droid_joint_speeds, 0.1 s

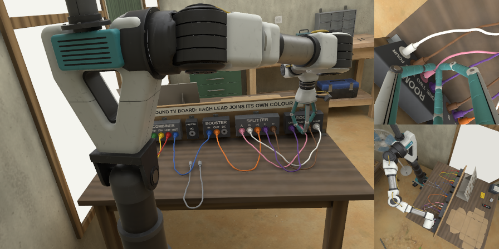R joints 71 49 -90 65 83 -66 -110, 668 -475 64, 12 1 -99, -59 80 -6, 4, tips 0 -9 198, 7 7 201, 0 6 198. Torso joints 485. Base. Camera -497 -338 616, 87 29 -40, 27 -96 -11

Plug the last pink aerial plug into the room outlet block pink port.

[-0.02, 0.05, -0.01, 0.11, -0.06, 0.05, 0.14, 0.93, 0.000, 0.000, 0.000, 0.000, 0.000, 0.000, 0.000, 0.000, 0.000, 0.000, 0.000, 0.000, 0.00]
